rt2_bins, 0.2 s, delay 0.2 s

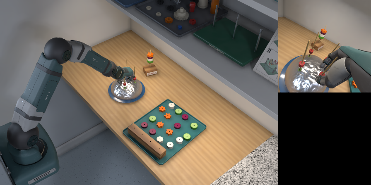R 642 219 113, 4 28 -96, 100 -3 3, 24, tips 15 27 124, 22 66 125, 4 67 125. Camera -37 -920 1316, 40 59 -70, 82 -57 -1

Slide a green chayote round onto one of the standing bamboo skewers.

0 129 122 151 128 128 126 169 128 123 128 127 133 128 128 133 129
